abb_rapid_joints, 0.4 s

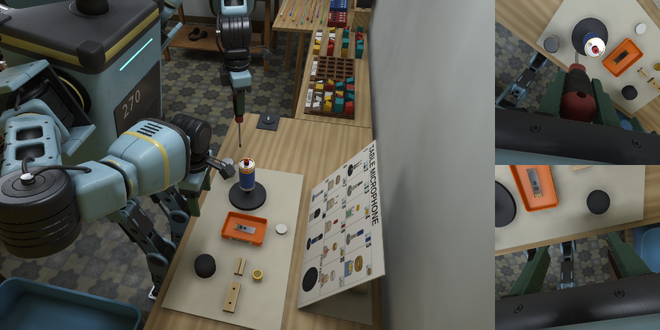R joints 118 52 -114 131 -89 76 -105, 335 -218 252, 0 -1 -100, 3 -100 1, 74. L joints 149 11 -128 112 -48 57 99, 366 46 354, 0 0 -100, 46 -89 0, 31. Torso joints 502. Base. Camera 582 -687 889, -18 68 -71, 97 24 -2
T_ROB_R: MoveAbsJ [118.1,52.2,-113.8,131.3,-89.4,76.2,-104.6], vmax, fine, tool0;
T_ROB_R: g_MoveTo 74.4;
T_ROB_L: MoveAbsJ [148.6,11.0,-127.9,111.5,-48.5,56.5,98.8], vmax, fine, tool0;
T_ROB_L: g_MoveTo 31.4;
Set_torso [501.8];
Set_base [0.0,0.0,0.0];

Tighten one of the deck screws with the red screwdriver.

T_ROB_R: MoveAbsJ [118.3,52.2,-113.7,131.5,-89.3,76.4,-104.5], vmax, fine, tool0;
T_ROB_L: MoveAbsJ [150.0,6.7,-128.5,110.4,-45.4,54.4,134.8], vmax, fine, tool0;
T_ROB_L: g_MoveTo 0.0;
Set_torso [500.5];
Set_base [-0.1,-0.1,0.0];
